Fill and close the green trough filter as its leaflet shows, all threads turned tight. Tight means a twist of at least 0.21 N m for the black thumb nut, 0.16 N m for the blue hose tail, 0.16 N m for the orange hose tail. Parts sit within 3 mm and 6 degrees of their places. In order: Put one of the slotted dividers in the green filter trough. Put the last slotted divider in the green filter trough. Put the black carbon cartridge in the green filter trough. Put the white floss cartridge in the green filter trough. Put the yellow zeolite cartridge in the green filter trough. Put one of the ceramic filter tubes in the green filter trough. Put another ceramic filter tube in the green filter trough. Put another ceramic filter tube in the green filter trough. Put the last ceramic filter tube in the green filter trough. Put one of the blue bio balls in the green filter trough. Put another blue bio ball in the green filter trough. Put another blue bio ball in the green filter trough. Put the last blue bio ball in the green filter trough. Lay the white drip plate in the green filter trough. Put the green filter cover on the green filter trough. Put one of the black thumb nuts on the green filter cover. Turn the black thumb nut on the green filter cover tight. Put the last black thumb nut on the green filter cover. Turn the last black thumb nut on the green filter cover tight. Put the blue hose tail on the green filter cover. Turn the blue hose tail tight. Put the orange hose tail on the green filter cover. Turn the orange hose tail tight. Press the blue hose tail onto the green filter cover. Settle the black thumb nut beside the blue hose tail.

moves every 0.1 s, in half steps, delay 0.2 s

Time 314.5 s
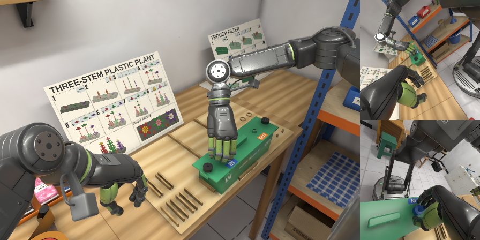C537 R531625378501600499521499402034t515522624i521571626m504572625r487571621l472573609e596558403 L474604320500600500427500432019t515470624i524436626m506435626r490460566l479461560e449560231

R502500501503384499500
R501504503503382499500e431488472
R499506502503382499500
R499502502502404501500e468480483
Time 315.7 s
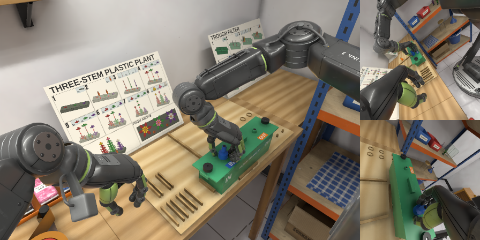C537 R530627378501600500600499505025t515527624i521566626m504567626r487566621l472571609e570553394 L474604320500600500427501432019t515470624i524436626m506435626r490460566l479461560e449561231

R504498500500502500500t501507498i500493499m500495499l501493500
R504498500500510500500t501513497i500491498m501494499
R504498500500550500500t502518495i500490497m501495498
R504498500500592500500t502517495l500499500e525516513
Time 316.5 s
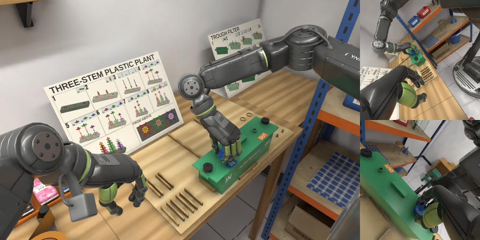C537 R531627378502600500581499441020t514529624i521564625m504565625r487558621l473560609e576556397 L474604320500600500427501432019t515470624i524436626m506435626r490460566l479461560e449560231

R505498498499618502500
R504498497499618502500e601496516
R503498499501618503500
R503498499501616503500e601486502
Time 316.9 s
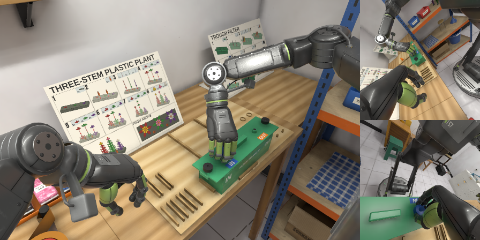C537 R531627378502600500508500400020t514529624i521564626m504564625r487558621l473560609e593557402 L474604320500600500427501432019t515470624i524436626m506435626r490460566l479461560e449560231

R503498499501606503500
R502498501501596503500e561468492
R502498501502584501500t504515496
R502498501502566501500
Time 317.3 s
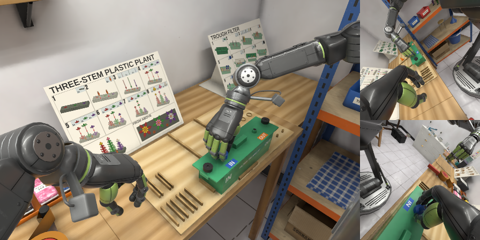C537 R531627377501600500433501426020t514530624i521564626m504565626r487558621l473560609e613554403 L474604320500600500427501432019t515470624i524436626m506435626r490460566l479461560e449560231

R502498501501554503500e502458492
R503498499499550502500e501468494
R503498499500550500500e510498499
R504500497502554501500e521540502
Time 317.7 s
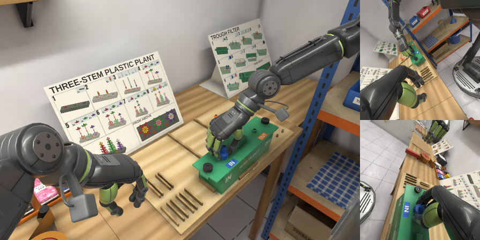C537 R531627377501600499406501465020t516530624i521565626m504564625r487558621l473560609e619545402 L474604320500600500427501432019t515470624i524436626m506435626r490460566l479461560e449561231

R503500499502560501500e520562504
R504498502502564501500
R502498501502568501500
R500498500500580500500t501514496i499487496
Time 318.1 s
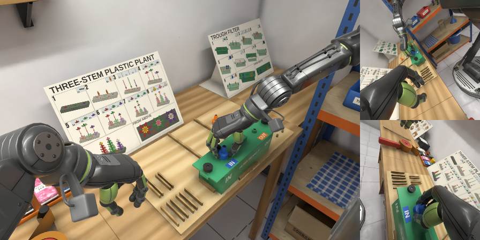C537 R531627377501600499400501506020t516530624i521565626m504564625r487558621l473560609e622551402 L474604320500600500427500432019t515470624i524436626m506435626r490460566l479461560e449561231

R500498500500592500500
R500498500502602501500
R502498501502610501500e385522502
R501498503501616498500t499515495
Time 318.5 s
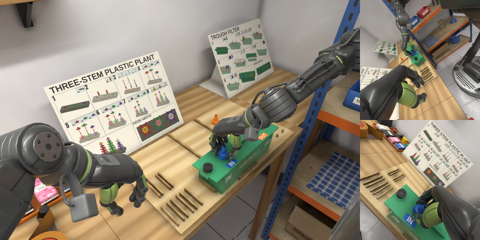C537 R530627377501600499422501563020t517529624i521565626m504564625r487558621l473560609e615558403 L474604320500600500427500432019t515470624i524436626m506435626r490460566l479461560e449561231

R502498501501618498500e377502484
R502500501501616498500e381460472 Le499496502
R504498502501614498500e392432464
R504496500501582498500t502517495i500490497m500496498e431444472
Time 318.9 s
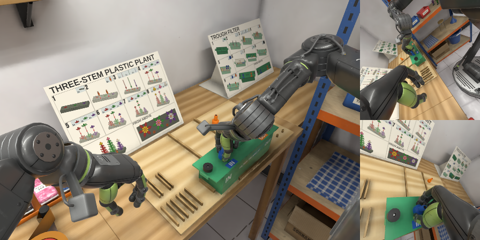C537 R530627377500600499495501600020t515529624i521564625m504563625r487558621l473560609e590562402 L474604320500600500427500432019t515470624i524436626m506435626r490460566l479461560e449561232

R504496500501536498500
R504496500500508500500
hold
Rt503515496i499491497
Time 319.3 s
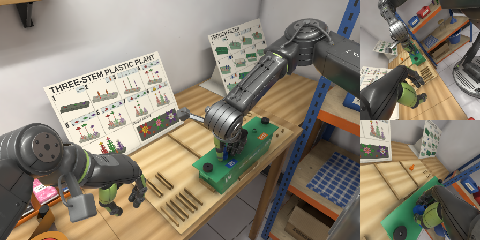C537 R530627377501600500542499591020t514529624i522563625m504564625r487558621l473560609e575552397 L474604320500600500427501432019t515470624i524436626m506435626r490460566l479461560e449560231

Rt501507499i499496499m500498500
R504498500500498500500t499500500i500501500m500501500
R504496500500464500500t499497500i500503500m500503500r500503500l500503500
R504494500500420500500t500496500i500504500m500505500r500505500l500505500e541472513
